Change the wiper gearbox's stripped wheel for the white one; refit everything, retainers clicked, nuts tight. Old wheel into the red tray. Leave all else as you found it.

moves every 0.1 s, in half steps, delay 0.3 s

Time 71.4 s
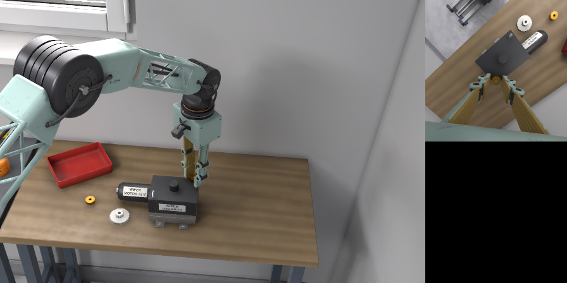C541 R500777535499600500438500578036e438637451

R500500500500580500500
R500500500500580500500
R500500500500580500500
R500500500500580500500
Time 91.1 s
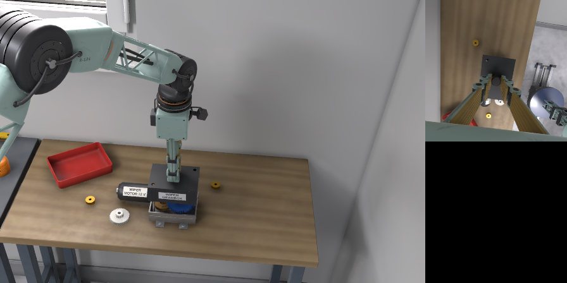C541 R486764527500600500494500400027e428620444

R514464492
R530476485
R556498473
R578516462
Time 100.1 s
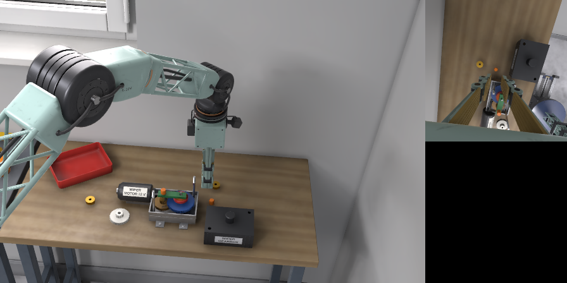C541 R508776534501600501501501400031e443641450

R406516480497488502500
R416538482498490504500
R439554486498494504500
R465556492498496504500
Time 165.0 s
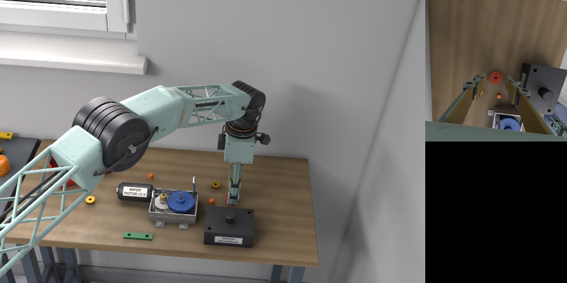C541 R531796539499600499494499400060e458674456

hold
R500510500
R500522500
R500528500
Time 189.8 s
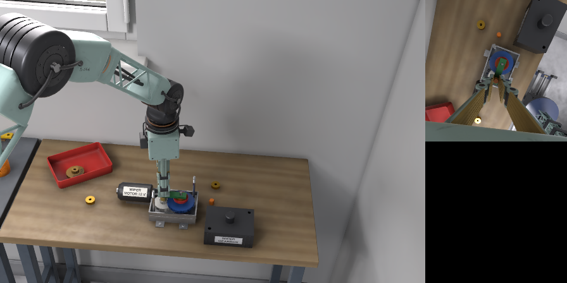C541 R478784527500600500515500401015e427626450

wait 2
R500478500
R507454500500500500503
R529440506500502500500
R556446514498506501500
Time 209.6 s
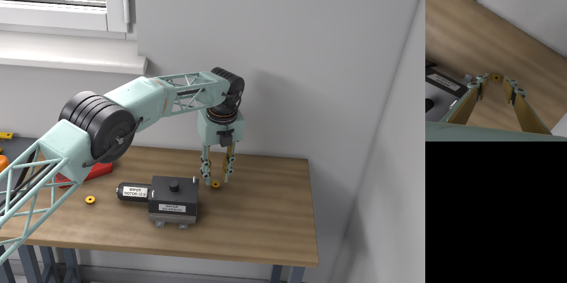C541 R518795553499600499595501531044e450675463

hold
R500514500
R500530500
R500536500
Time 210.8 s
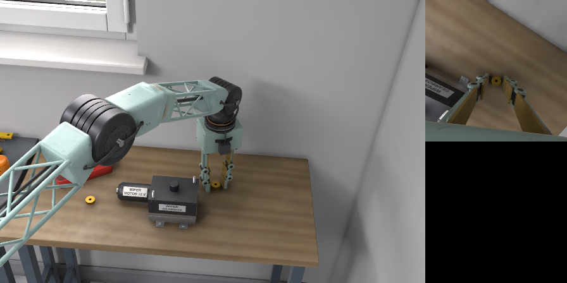C541 R518802553500600500595500531044e450678464

hold
hold
hold
hold
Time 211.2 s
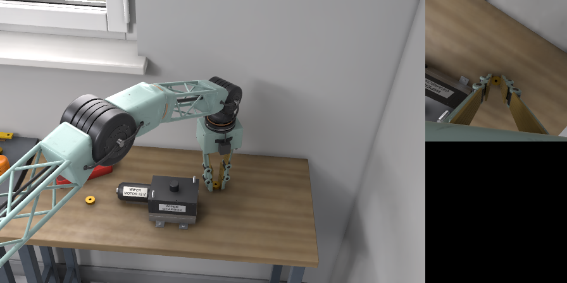C541 R518802553500600500595500531026e450678464

R500482500500494500500
R500462500500484500500
R500448500500466500500
R500446500500450500500
R497446495498438501500
R493446492498434501500
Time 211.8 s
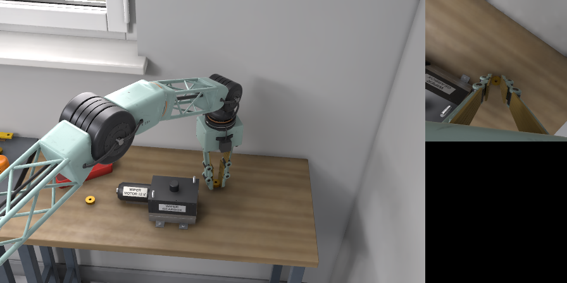C541 R518798553500600500593500536025e449676464

R488450486500432500500
R481454479498432501500
R476456475498432501500
R473460474499432503500
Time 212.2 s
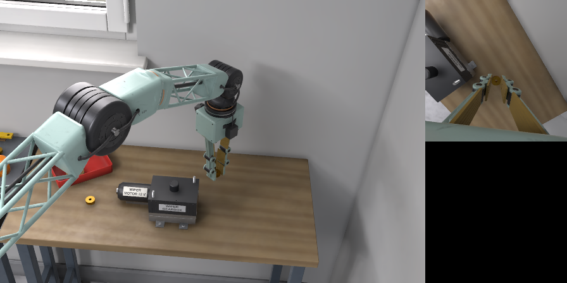C541 R517786552500600500568500573025e448668462

R472460472499432503500
R471462470498432501500
R470466469498432501500
R469470467498432501500
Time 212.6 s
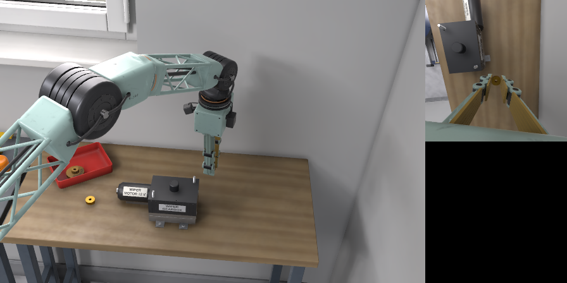C541 R512777547501600501523499597025e444654457

R467480466497434502500
R467490466497438502500
R478508478498454501500
R489520488498474501500
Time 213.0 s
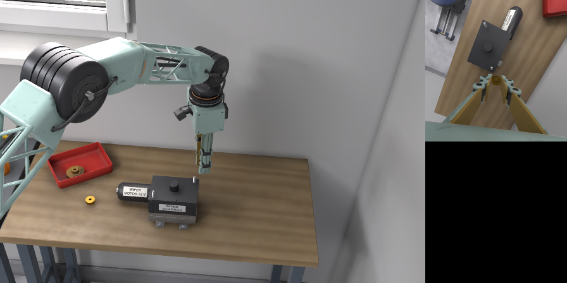C541 R506770541501600501477499597025e439639452

R496520498498488501500
R499508498498496501500
hold
hold
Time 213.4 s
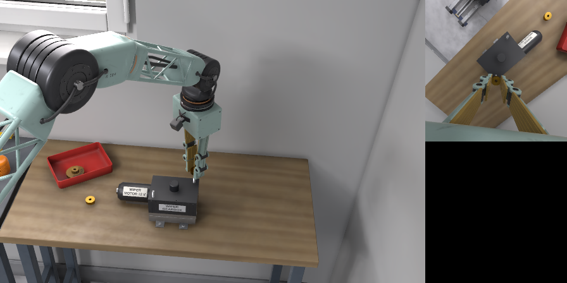C541 R501771535500600501439500580025e437634449

hold
R501502502
R501504502
R500506500
R500508500
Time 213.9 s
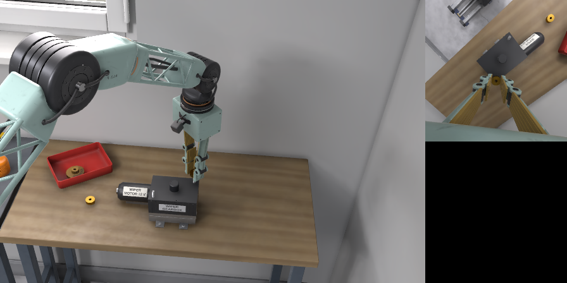C541 R500772535500600500438500578025e437635450

R500510500
R500512500
R500510500
R500510500
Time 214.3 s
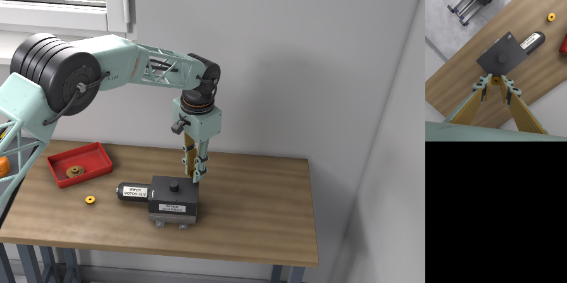C541 R501773535500600500438500579025e437635450

R500510500
R500510500
R500508500
hold
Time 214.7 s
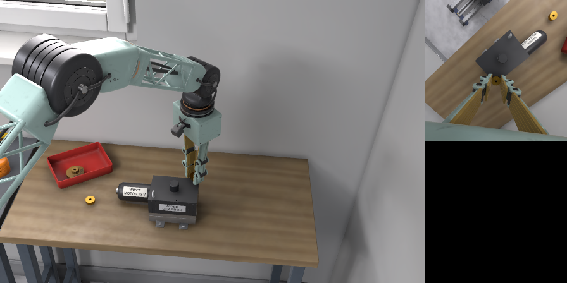C541 R501776535500600500438500579025e438636451

R500500500
hold
hold
hold
hold
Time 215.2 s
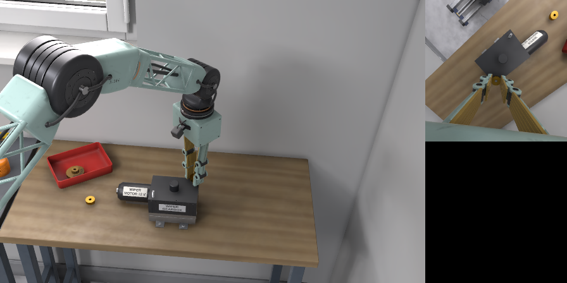C541 R500777535500600500438500579025e438637451

hold
R500500500500532500500
R500500500500566500500
R500500500500580500500
R500500500500580500500
R500500500500578500500
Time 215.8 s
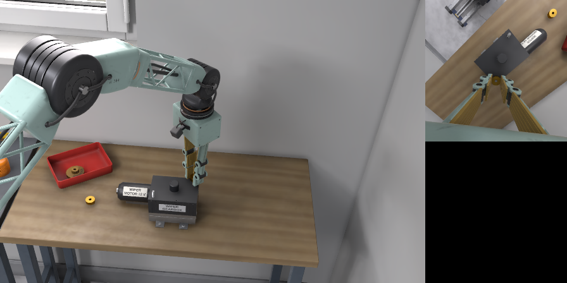C541 R500777535500600500446500584025e438637451

R500500500500578500500
R500500500500578500500
R500500500500580500500
R500500500500580500500
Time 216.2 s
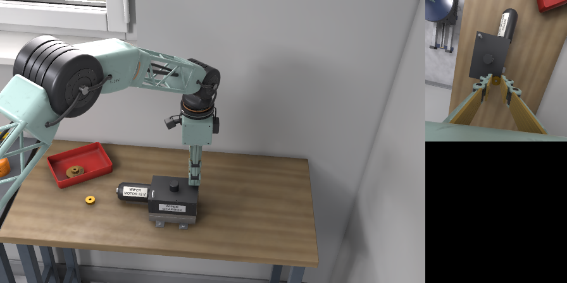C541 R500777535500600500504500600025e438637451

R500500500500580500500
R500500500500580500500
R500500500500578500500
R500500500500578500500
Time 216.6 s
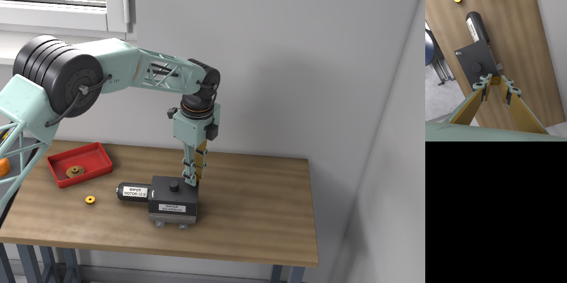C541 R500777535500600500554500584025e438637451

R500500500500580500500
R500500500500580500500
R500502500500578500500
R500502500500578500500
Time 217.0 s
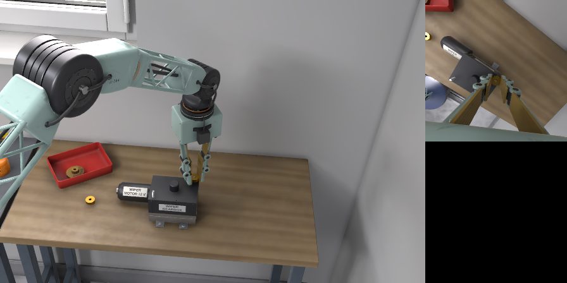C541 R500777535500600500592500539025e438637451

R500502500500580500500
R500502500500580500500
R500502500500580500500
R500502500500580500500
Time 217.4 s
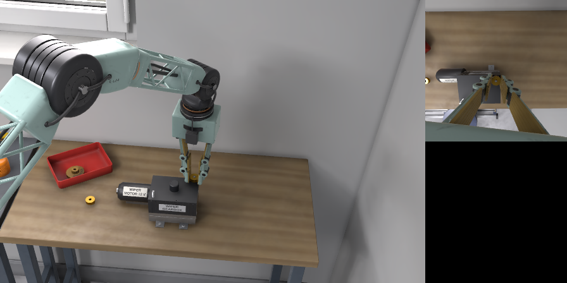C541 R500777535500600500596500472025e438637451

R500502500500580500500
R500502500500578500500
R500502500500578500500
R500502500500580500500
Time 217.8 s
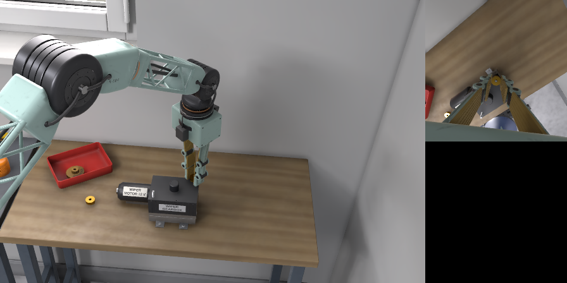C541 R500777535500600500562500422025e438637451

R500502500500580500500
R500502500500580500500
R500502500500578500500
R500502500500578500500
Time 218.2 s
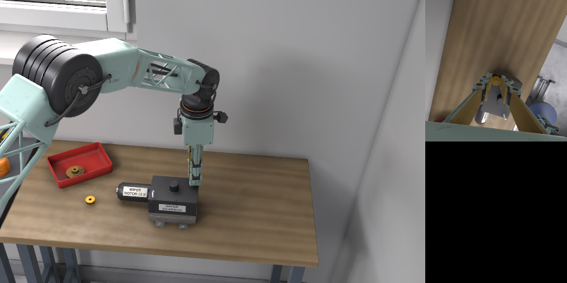C541 R500777535500600500506500400025e438637451

R500502500500580500500
R500502500500580500500
R500502500500580500500
R500502500500578500500
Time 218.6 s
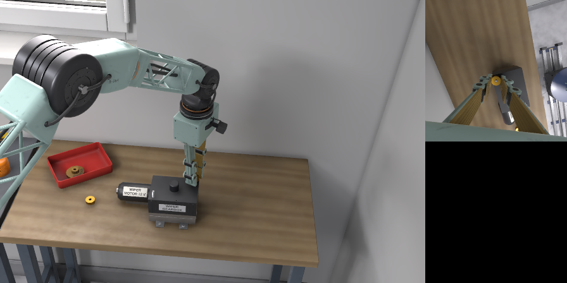C541 R500777535500600500448500415025e438637451

R500502500500578500500
R500502500500580500500
R500502500500580500500
R500502500500580500500
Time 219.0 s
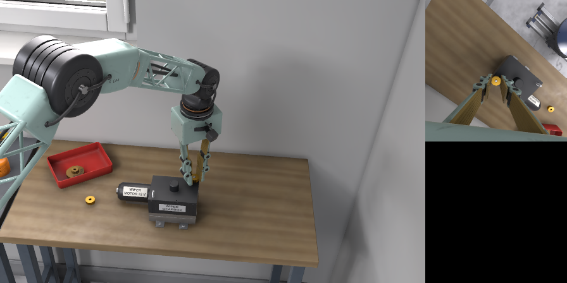C541 R500777535500600500408500460025e438637451

R500504500500570500510
R500504500500540500500
hold
hold
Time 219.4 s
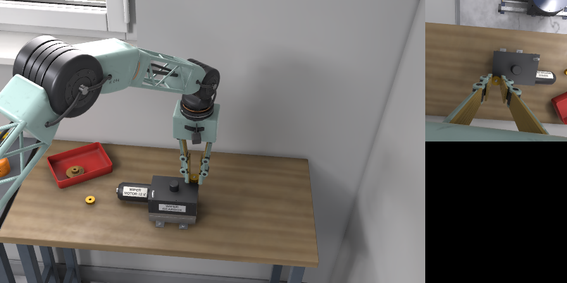C541 R500777535500600500402500520025e438637451

hold
hold
hold
R500498500500466500500
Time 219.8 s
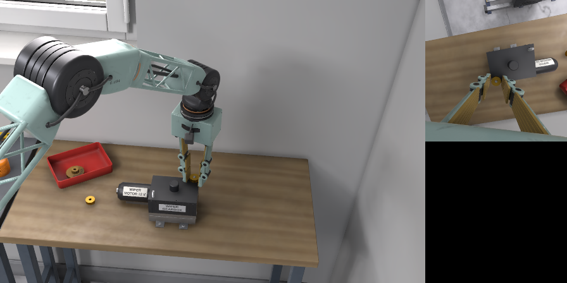C541 R500778535500600500407500537036e438637451

R501498502500432500500
R500500500500420500500
R500502500500420500500
R500500500500420500500
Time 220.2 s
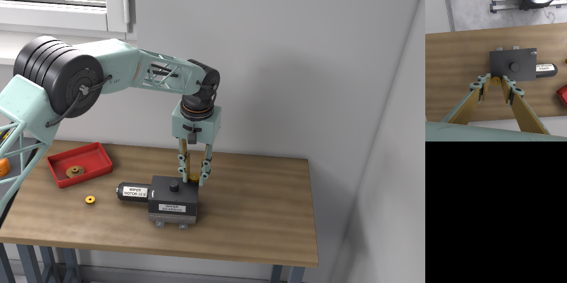C541 R500777535500600500402500520036e438637451

R500498500500422500500
R500500500500422500500
R500500500501420502500
R500500500500420500500
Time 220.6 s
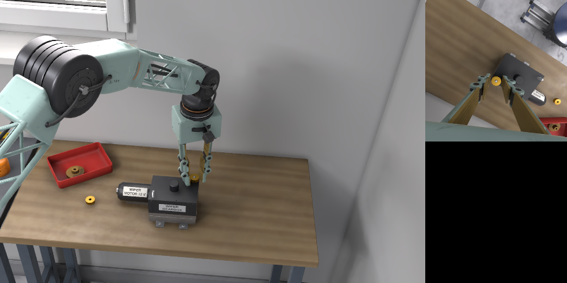C541 R500777535500600500408500460036e438637451

R500500500500420500500
R500500500500422500500
R502502499500422500500
R500500500500420500500
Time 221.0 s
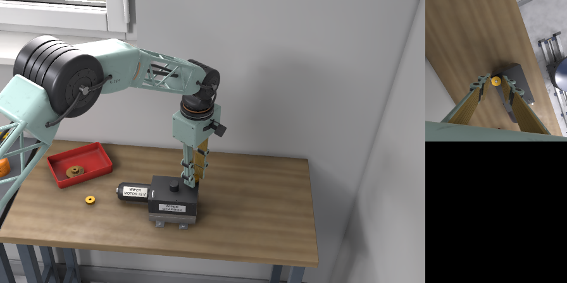C541 R501777535500600500448500415036e438637451

R500498500500420500500
R500500500500422500500
R500500500500422500500
R500500500500420500500
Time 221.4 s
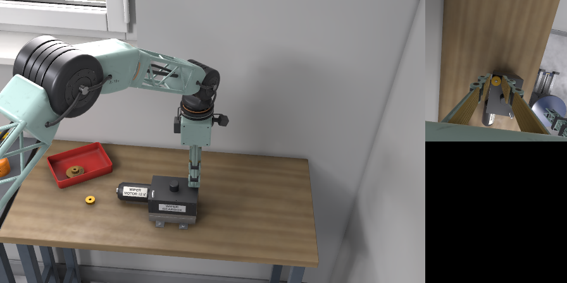C541 R501777535500600500506500400036e438637451

R500500500500420500500
R500500500500422500500
R500500500500422500500
R500500500500420500500
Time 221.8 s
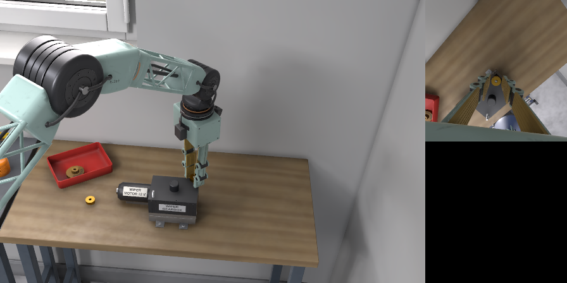C541 R501777535500600500562500422036e438637451

R500500500500420500500
R500500500500422500500
R500498500500422500500
R500498500500420500500
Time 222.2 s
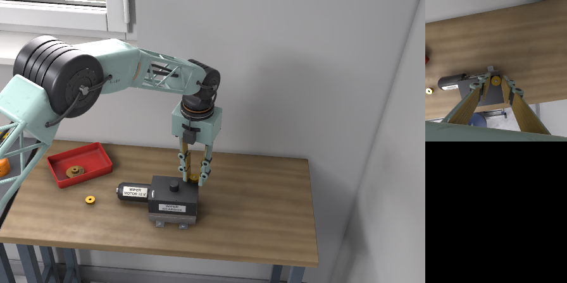C541 R501777535500600500596500471036e438637451

R500500500500420500500
R500502500500422500500
R500500500500422500500
R500500500500420500500
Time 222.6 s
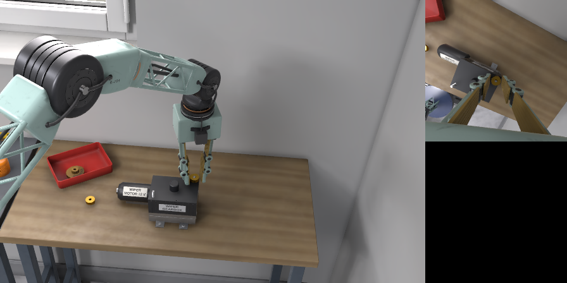C541 R501777535500600500595500532036e438637451

R500498500500420500500
R500500500500422500500
R500500500500422500500
R500500500502420499500
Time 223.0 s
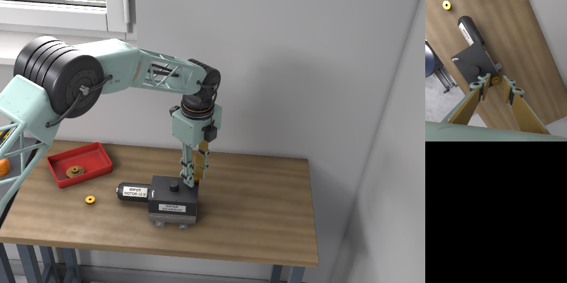C541 R501777535500600500566500575036e438637451

R500500500502420499500
R500500500500422500500
R500500500500422500500
R500500500500420500500
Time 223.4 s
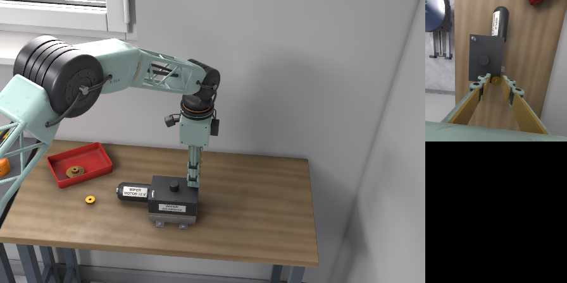C541 R500777535500600500503500600036e438637451

R500498500500430500464
R500502500500460500500
hold
R500500500
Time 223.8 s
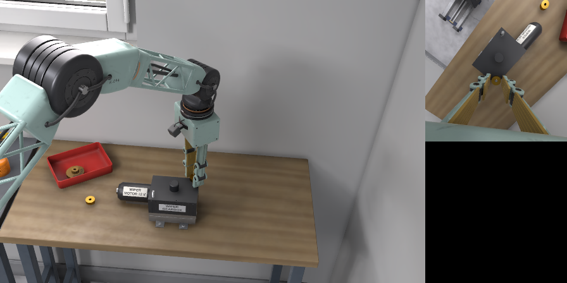C541 R501777535500600500446500584036e438637451

hold
hold
R500500500500500500500
hold
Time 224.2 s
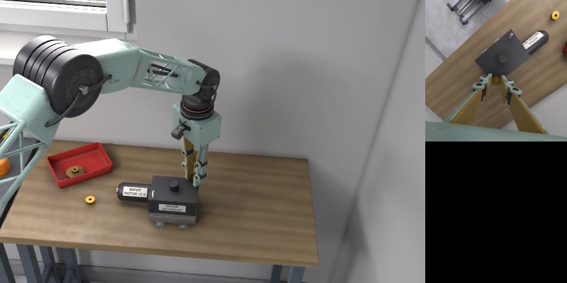C541 R500777535500600500437500578026e438637451

hold
R500500500500534500500
R500500500500568500500
R500500500500578500500
R500500500500580500500
R500500500500580500500
R500500500500578500500
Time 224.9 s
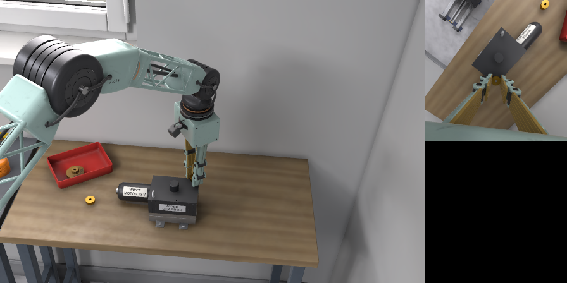C541 R500777535500600500459500591025e438637451

R500500500500578500500
R500500500500580500500
R500500500500580500500
R500500500500580500500
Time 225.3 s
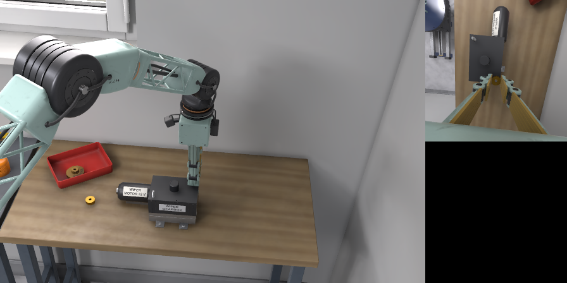C541 R500777535500600500518500598025e438637451

R500500500500580500500
R500500500500580500500
R500500500500580500500
R500500500500578500500
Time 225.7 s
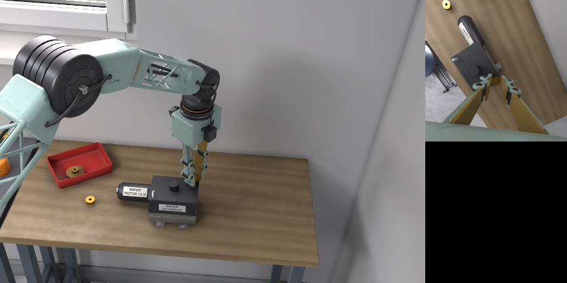C541 R500777535500600500571500570025e438637451

R500500500500578500500
R500500500500580500500
R500500500500580500500
R500500500500580500500
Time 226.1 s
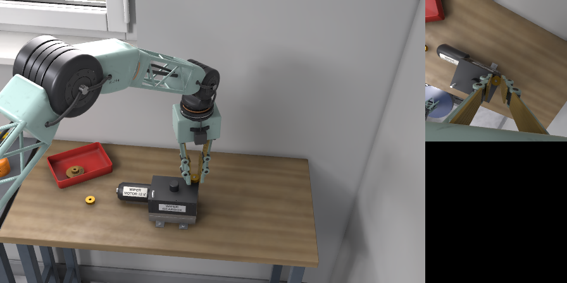C541 R500777535500600500599500517025e438637451

R500500500500580500500
R500500500500580500500
R500500500500580500500
R500500500500578500500
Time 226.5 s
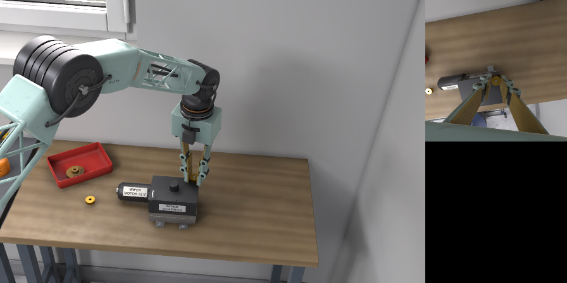C541 R500777535500600500590500457025e438637451

R500500500500578500500
R500500500500580500500
R500500500500580500500
R500500500500578500500
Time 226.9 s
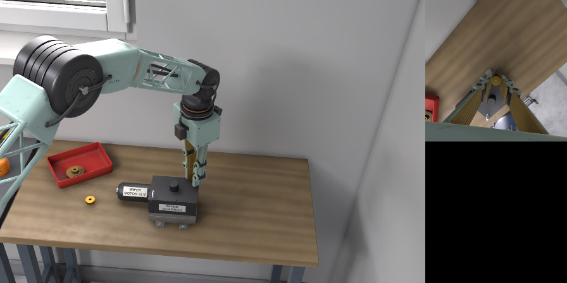C541 R500777535500600500549500413025e438637451

R500500500500580500500
R500500500500580500500
R500500500500580500500
R500500500500578500500
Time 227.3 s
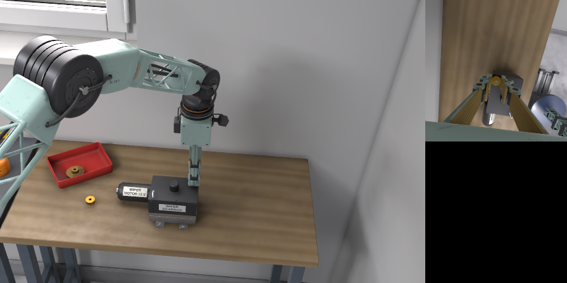C541 R500777535500600500491500400025e438637451

R500500500500578500500
R500500500500580500500
R500500500500580500500
R500500500500580500500
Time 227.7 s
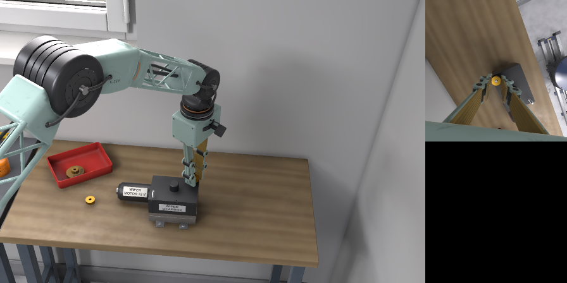C541 R500777535500600500435500424025e438637451

R500500500500580500500
R500500500500578500500
R500500500500580500500
R500500500500570500510
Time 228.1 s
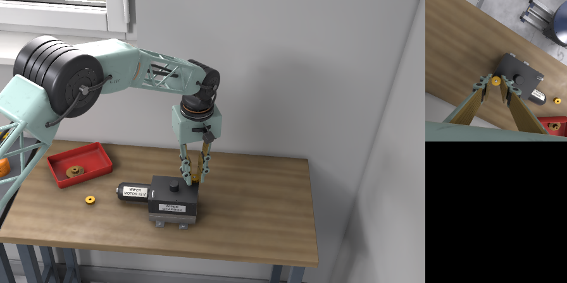C541 R500777535500600500403500475025e438637451

R500500500500538500500
hold
R500500500500500500500
hold
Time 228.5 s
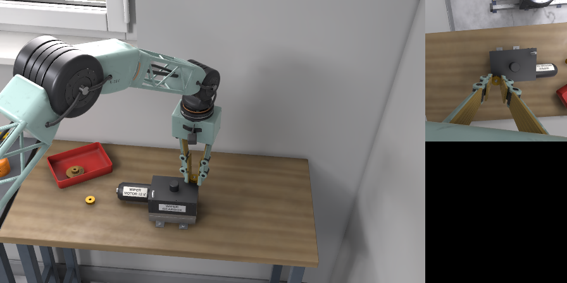C541 R500777535500600500405500532025e438637451

hold
R500500500500466500500
R500500500500432500500
R500500500500420500500
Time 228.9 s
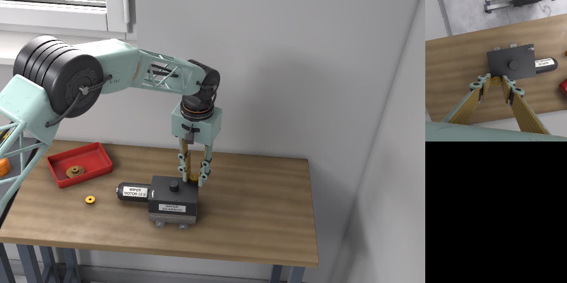C541 R500777535500600500407500537036e438637451

R500500500500420500500
R500500500500420500500
R500500500500420500500
R500500500500420500500
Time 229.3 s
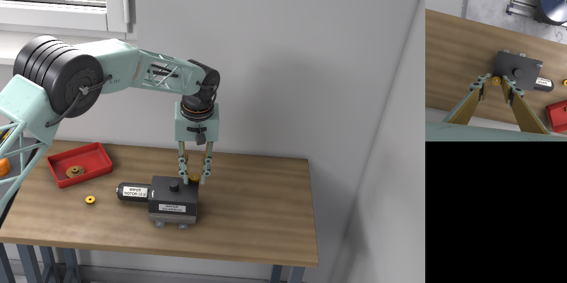C541 R500777535500600500401500489036e438637451

R500500500500422500500
R500500500500422500500
R500500500500420500500
R500500500500422500500
